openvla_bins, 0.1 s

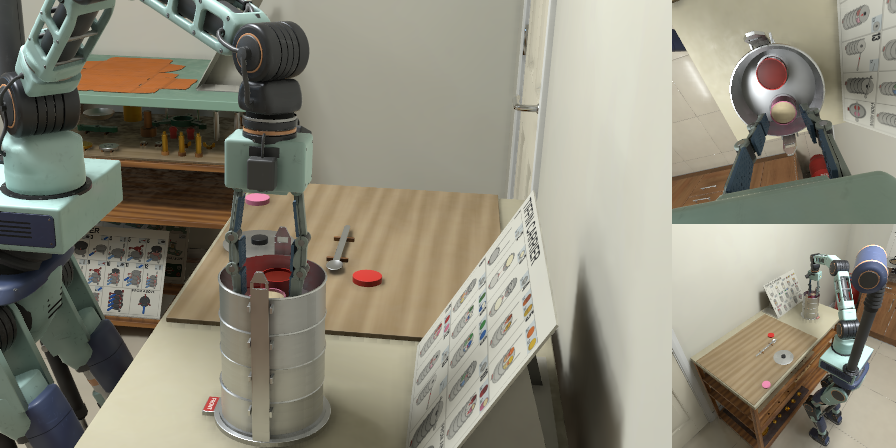R -84 70 1182, -3 95 30, 99 7 -12, 56. Base. Camera 1552, 2 -93 -36

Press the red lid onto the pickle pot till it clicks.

129 113 128 129 127 127 103 128 128 128
